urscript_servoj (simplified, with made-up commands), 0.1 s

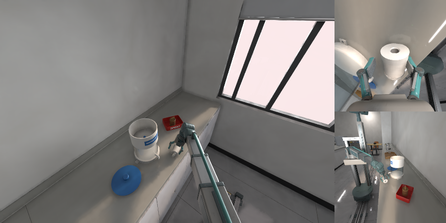R joints -42 83 122 122 21 -87 -157, 511 518 28, -27 24 -93, 25 -92 -31, 73. Torso joints 616. Base. Camera 24 222 833, 63 47 -61, 60 -80 0
servoj([-0.7251, 1.4569, 0.122, 0.122, 0.3678, -1.5111, -2.7418])
rq_move(60)
set_torso([0.616])
set_base([0.000, 0.000, 0.0000])

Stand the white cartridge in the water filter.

servoj([-0.7254, 1.4571, 0.122, 0.122, 0.3676, -1.5106, -2.7405])
